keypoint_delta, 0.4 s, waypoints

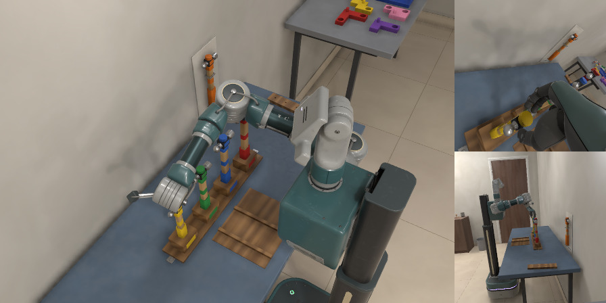R -201 1061 751, -1 100 4, -5 -4 100, 36, tips 15 21 125, 24 72 126, 6 72 126, -10 40 66, -21 39 60. Base. Camera 1304, -3 74 67, 100 4 0

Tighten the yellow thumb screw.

R504500502536501516447499479t500500500i500500500m500500500r500500500l500501500 B500500500
